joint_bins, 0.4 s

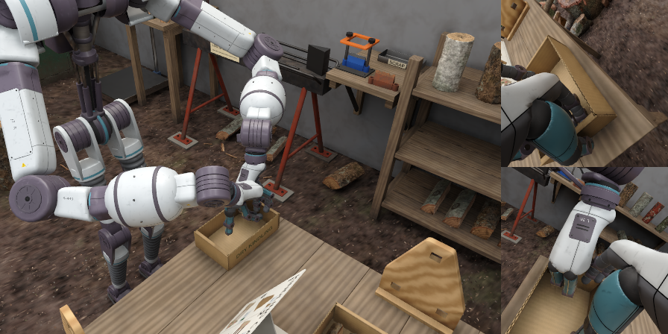R joints 44 23 -41 90 71 -74 -45, 639 13 892, -2 10 -100, 13 99 9, 102, tips 21 -7 153, 29 106 157, 6 123 154. L joints 56 41 -71 102 56 -63 -42, 614 103 838, 32 30 -90, 2 94 33, 10, tips 21 -44 152, 30 -76 154, 6 -74 154. Torso joints 564. Base. Camera 1210 -672 1772, -50 61 -62, 77 64 1

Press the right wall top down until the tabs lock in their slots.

94 165 151 181 120 157 133 235 128 128 128 129 138 126 128 128 128 132 139 136 145 137 123 130 79 127 140 129 128 117 129 128 117 129 128 128 128 128
